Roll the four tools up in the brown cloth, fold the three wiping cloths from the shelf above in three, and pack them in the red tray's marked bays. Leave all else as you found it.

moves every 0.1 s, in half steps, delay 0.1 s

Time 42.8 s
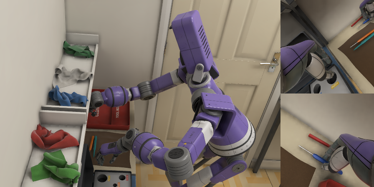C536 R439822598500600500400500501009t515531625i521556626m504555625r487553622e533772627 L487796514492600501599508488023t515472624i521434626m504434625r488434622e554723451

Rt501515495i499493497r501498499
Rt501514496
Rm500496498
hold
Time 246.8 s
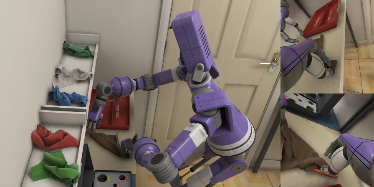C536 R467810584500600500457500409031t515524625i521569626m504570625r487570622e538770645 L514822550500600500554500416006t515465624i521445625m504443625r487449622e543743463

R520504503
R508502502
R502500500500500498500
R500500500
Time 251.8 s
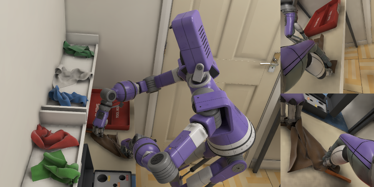C536 R474818581500600500464500407000t513541626i522552626m504552626r487547622e541773645 L514822550500600500554500416006t515465624i521445625m504443625r487449622e543743463

hold
hold
hold
hold
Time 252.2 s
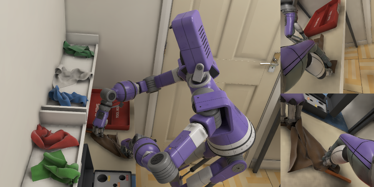C536 R474818581500600500464500407000t513541626i522551626m504552626r487547622e541773645 L514822550500600500554500416006t515465624i521445625m504443625r487449622e543743463

hold
hold
hold
hold
R500498500
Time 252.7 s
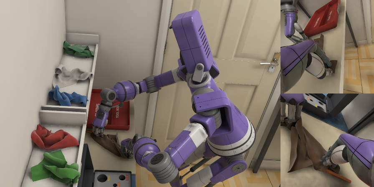C536 R474818581500600500464500407000t513541626i522551626m504552626r487547622e541773645 L514822550500600500554500416006t515465624i521445625m504443625r487449622e543743463

R499496498
R499492498500502500500
R499490498
R499488498500504500500
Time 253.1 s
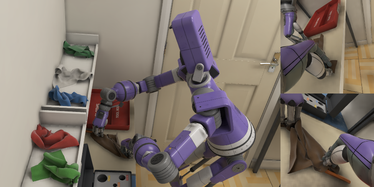C536 R474817581500600500463500407000t513541626i522551626m504552626r487547622e541773645 L514822550500600500554500416006t515465624i521445625m504443625r487449622e543743463

R497488495498504500500
R497486495498504500500
R497486495500504500500
R497484495500504500500
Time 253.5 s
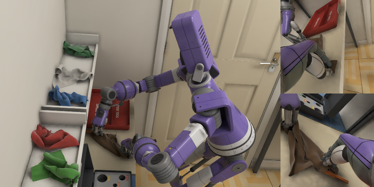C536 R474815580500600499461500408000t513541626i522551626m504552626r487547622e541773645 L514822550500600500554500416006t515465624i521445625m504444625r487449622e543743463

R499486496500504500500
R497486495500504500500
R497486497500504500500
R497486495500504500500
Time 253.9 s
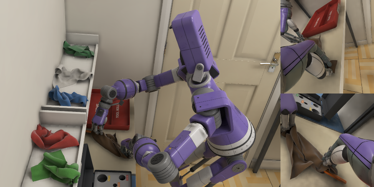C536 R473812579500600500458500409000t513541626i522551626m504552626r487547622e540772645 L514822550500600500554500416006t515465624i521445625m504443625r487449622e543743463

R499486496500504500500
R499488496500504500500
R499490498
R499492498500502500500
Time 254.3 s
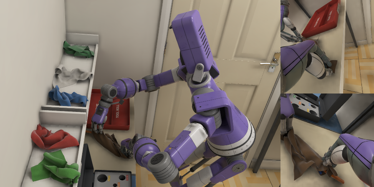C536 R473809579500600500456500410000t513541626i522551626m504552626r487547622e539772645 L514822550500600500554500416006t515465624i521445625m504443625r487449622e543743463

hold
hold
R500498500
hold
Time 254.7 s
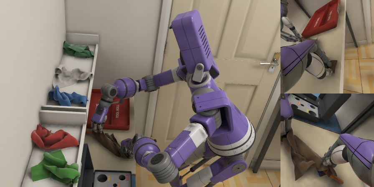C536 R473808578500600500455500411000t513541626i522551626m504552626r487547622e539771645 L514822550500600500554500416006t515465624i521445625m504443625r487449622e543743463

hold
hold
R500502498
R501504494500502500500
R505504489
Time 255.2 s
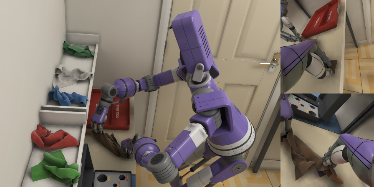C536 R473808578500600500455500411000t513541626i522551626m504552626r487547622e539771645 L514822550500600500554500416006t515465624i521445625m504443625r487449622e543743463

R507504487500502500500
R508506485500502500500
R508510485e500502498
R508512485500502500500
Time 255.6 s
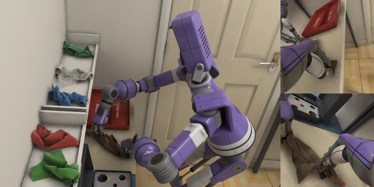C536 R474809576500600500454500411000t513541626i522551626m504552626r487547622e540772644 L514822550500600500554500416006t515465624i521445625m504443625r487449622e543743463

R508512485
R510514486500502500500
R507516489
R506516491500502500500m501493497
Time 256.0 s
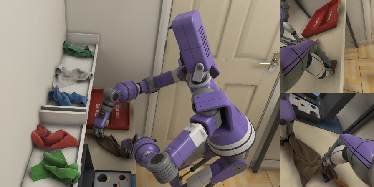C536 R476812573500600500453500412000t513541626i522551626m504552626r487547622e540773643 L514822550500600500554500416006t515465624i521445625m504443625r487449622e543743463

R506518491
R506516491500502500500
R505514495
R503508497
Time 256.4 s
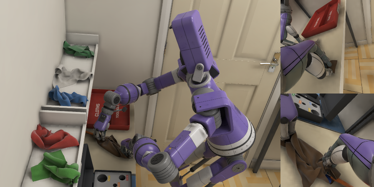C536 R477815571500600500452500412000t514541626i522551626m504552626r487547622e541775642 L514822550500600500554500416006t515465624i521445625m504443625r487449622e543743463

R501506496
R500504498
hold
hold
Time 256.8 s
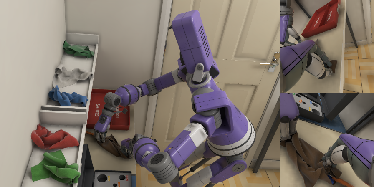C536 R478817570500600500452500412000t514541626i522551626m504552626r487547622e542776642 L514822550500600500554500416006t515465624i521445625m504443625r487449622e543743463

R500500500
hold
Rt503524492
Rt503514495i498494497m500499498r500506500
Rt502497498i499507500m500508499r500513500
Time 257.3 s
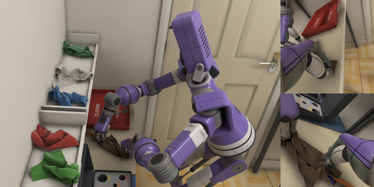C536 R478817570500600500452500412000t514541626i522551626m504552626r487547622e542776642 L514822550500600500554500416006t515465624i521445625m504443625r487449622e543743463

Rt502488499i499514499m500515500r500517501
Rt502484499m500513500r501510500
Rt501485499i500511499r500509499
Rt500493499i500505500r500505499
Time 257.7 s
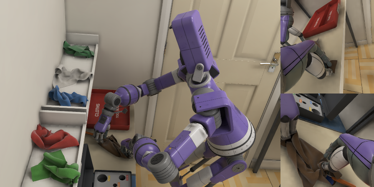C536 R478817570500600500452500412020t515530625i521564625m504566626r488563622e542776642 L514822550500600500554500416006t515465624i521445625m504443625r487449622e543743463

Rt500498500i500501500
Rm500499500
hold
Rt500501500
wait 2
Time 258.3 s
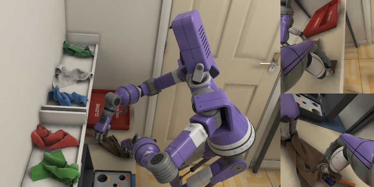C536 R478817570500600500452500412025t515526624i521567625m504567626r487567621e542776642 L514822550500600500554500416006t515465624i521445625m504443625r487449622e543743463

hold
R498492501
R495482503
R490470508
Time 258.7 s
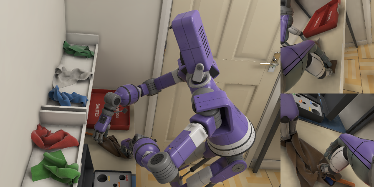C536 R477816571500600500452500412025t515527624i521566625m504566625r487567621e542776642 L514822550500600500554500416006t515465624i521445625m504443625r487449622e543743463

R484466514
R473478524500498500500
R461492531
R456500536500496500500
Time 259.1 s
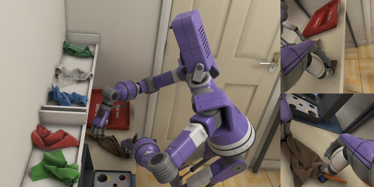C536 R473810574500600500452500412025t515527624i521566625m504566625r487567621e539773643 L514822550500600500554500416006t515465624i521445625m504443625r487449622e543743463

R456502536
R461502533500498500500
R466502526500498500500
R475502518
